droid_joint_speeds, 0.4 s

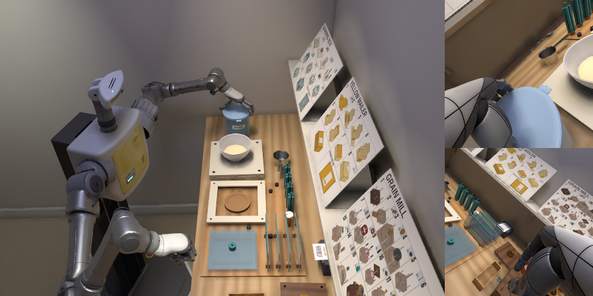R joints 26 61 20 129 86 -96 10, 525 -380 353, 13 10 -99, 81 57 16, 6, tips 16 35 134, 17 67 135, 7 47 80, -11 44 71. L joints -39 60 46 114 76 -68 -3, 324 701 146, -1 0 -100, -100 -8 1, 104, tips 6 38 116, 25 -132 122, 6 -133 121, -11 -130 121. Torso joints 778. Base. Camera 967 -1066 1432, -30 72 -63, 94 34 -6

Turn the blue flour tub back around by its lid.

[0.00, 0.00, 0.00, 0.00, 0.00, 0.00, 0.00, 0.94, 0.000, 0.000, 0.000, 0.000, 0.000, 0.000, 0.000, 0.000, 0.000, 0.000, 0.000, 0.000, 0.04, -0.09, -0.13, 0.21, -0.65, -0.08, 0.93, 0.00, 0.000, 0.000, 0.000, 0.000, 0.000, 0.000, 0.000, 0.000, 0.000, 0.000, 0.000, 0.000, 0.000, 0.000, 0.000, 0.000]
